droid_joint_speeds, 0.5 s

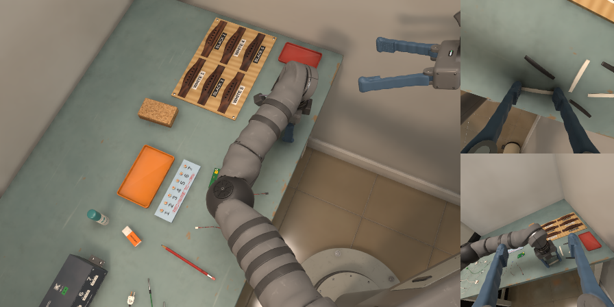R joints 54 59 -39 139 -136 64 30, 501 -107 364, 65 65 -39, 60 -75 -27, 124. L joints 71 11 -83 70 -141 104 78, 586 15 16, 0 0 -100, 79 -62 0, 67. Camera 182 309 1071, 36 -8 -93, -42 -91 -8

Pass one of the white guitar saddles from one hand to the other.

[0.00, 0.00, 0.00, 0.00, 0.00, 0.00, 0.00, 0.00, 0.09, 0.03, 0.00, 0.08, 0.04, 0.09, 0.00, 0.48]
